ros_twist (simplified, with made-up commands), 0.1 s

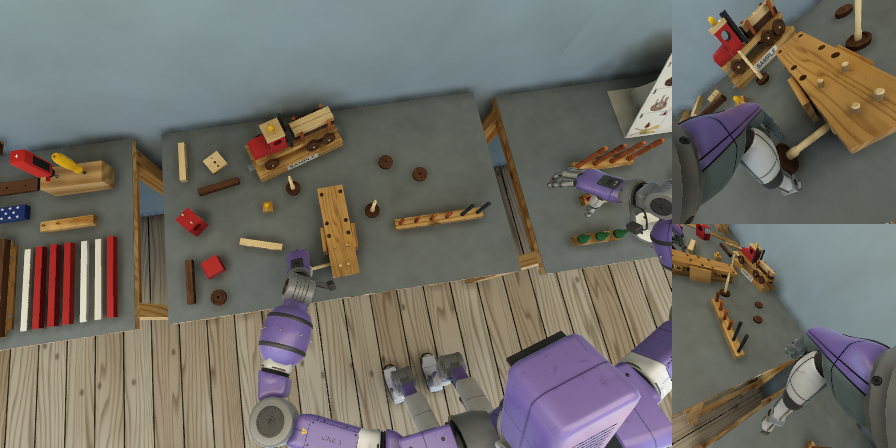R 509 -382 236, 0 0 -100, 88 48 0, 96, tips 15 -12 123, 21 106 124, 4 106 125, -13 107 122. L 542 343 30, -12 0 -99, -99 5 12, 43, tips 15 -7 124, 15 -86 125, 6 -44 74, -10 -40 66. Base. Camera 370 289 1181, 24 -6 -97, -26 -96 0

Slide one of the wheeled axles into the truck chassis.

right_twist: {linear: {x: 0.000, y: 0.000, z: 0.000}, angular: {x: 0.00, y: 0.00, z: 0.00}}
right_gripper: {position: 0.096}
right_thumb: {thumb_x: 0.000, thumb_y: 0.000, thumb_z: 0.000}
right_index: {index_x: 0.000, index_y: 0.000, index_z: 0.000}
right_middle: {middle_x: 0.000, middle_y: 0.000, middle_z: 0.000}
right_ring: {ring_x: 0.000, ring_y: 0.000, ring_z: 0.000}
left_twist: {linear: {x: -0.010, y: 0.002, z: 0.000}, angular: {x: 0.00, y: 0.00, z: 0.09}}
left_gripper: {position: 0.036}
left_thumb: {thumb_x: 0.000, thumb_y: -0.010, thumb_z: 0.000}
left_index: {index_x: 0.000, index_y: 0.000, index_z: 0.000}
left_middle: {middle_x: 0.000, middle_y: 0.000, middle_z: 0.000}
left_ring: {ring_x: 0.000, ring_y: 0.000, ring_z: 0.000}
cmd_vel: {linear: {x: 0.000, y: 0.000}, angular: {z: 0.00}}
